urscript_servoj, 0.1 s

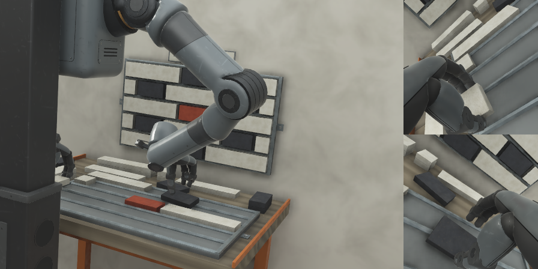R joints -6 61 -64 116 -36 -57 107, 364 -214 58, 17 0 -99, 97 -17 17, 57, tips 17 11 123, 27 84 125, 6 84 125, -13 41 66. L joints -45 33 -46 121 -47 -43 65, 225 128 48, 0 0 -100, -100 3 0, 48, tips 17 -14 124, 26 -78 125, 6 -79 125, -14 -43 56. Torso joints 824. Base. Camera -890 -741 489, 92 35 -19, 37 -92 10
servoj([-0.1114, 1.0701, -1.1113, 2.0296, -0.6318, -0.9871, 1.8684]) # right
rq_move(105) # right
set_thumb([0.017, 0.011, 0.123]) # right
set_index([0.027, 0.084, 0.125]) # right
set_middle([0.006, 0.084, 0.125]) # right
set_ring([-0.013, 0.041, 0.066]) # right
servoj([-0.7935, 0.5748, -0.8059, 2.1047, -0.8264, -0.7537, 1.1394]) # left
rq_move(127) # left
set_thumb([0.017, -0.014, 0.124]) # left
set_index([0.026, -0.078, 0.125]) # left
set_middle([0.006, -0.079, 0.125]) # left
set_ring([-0.014, -0.043, 0.056]) # left
set_torso([0.824])
set_base([0.000, 0.000, 0.0000])

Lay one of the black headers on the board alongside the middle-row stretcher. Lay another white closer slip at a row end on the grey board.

servoj([-0.1124, 1.0716, -1.1106, 2.0303, -0.6327, -0.9858, 1.8699]) # right
rq_move(104) # right
set_thumb([0.017, 0.010, 0.123]) # right
servoj([-0.7872, 0.5716, -0.8044, 2.0946, -0.8235, -0.7497, 1.1399]) # left
rq_move(165) # left
set_thumb([0.019, -0.036, 0.120]) # left
set_index([0.025, -0.067, 0.123]) # left
set_middle([0.006, -0.067, 0.122]) # left
set_ring([-0.013, -0.042, 0.056]) # left
set_base([0.000, 0.000, -0.0003])
